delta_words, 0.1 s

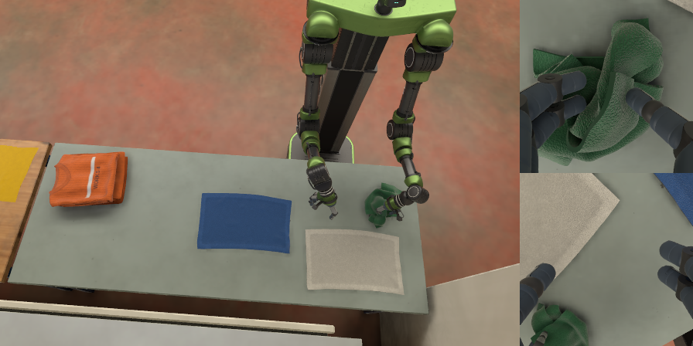R 308 1567 514, -2 99 -14, -71 9 70, 89, tips 0 -54 145, 12 52 147, -12 52 146. L 655 1721 555, 0 100 0, -99 0 -14, 33, tips 0 26 145, 12 -25 146, -12 -25 146. Base. Camera 2599, 1 91 40, 100 -2 0

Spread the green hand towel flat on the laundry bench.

R right 0 tipaway 0 open 1t500500500i500500500m500500500 L right 0 close 8t500495500i500504500m500504500 B500500500
